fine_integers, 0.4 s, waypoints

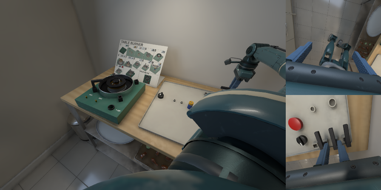R 135 -787 967, 1 1 -100, 40 -92 0, 22. L 309 251 1210, 0 0 -100, 34 -94 0, 110. Base. Head -41 40. Camera 94 -56 1334, 58 -50 -64, -65 -76 0
13541,-78659,96653,-30730,-6330,-183,2245,30931,25094,121026,-30923,-5424,-67,11000,0,0,0,-7134,6971

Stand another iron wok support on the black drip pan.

13464,-78786,92803,-30738,-6563,-200,2245,30934,25102,121021,-30920,-5424,-67,11000,25,4,0,-7132,6970
